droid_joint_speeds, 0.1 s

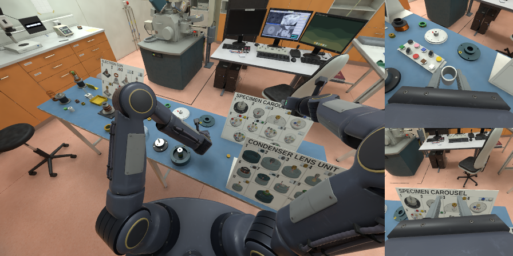R joints -51 18 -77 104 51 15 121, 564 -381 330, 81 -14 -57, -17 -99 0, 40. L joints -19 52 16 114 -116 61 -45, 524 36 112, 76 16 -62, 21 -98 0, 36. Torso joints 568. Base. Camera 49 7 726, 63 7 -77, 11 -99 0

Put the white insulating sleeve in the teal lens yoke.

[0.00, 0.00, 0.00, 0.00, 0.00, 0.00, 0.00, 0.63, 0.01, -0.63, 0.09, 0.76, 0.11, 0.05, 0.17, 0.77, 0.000, 0.000, 0.000, 0.00]
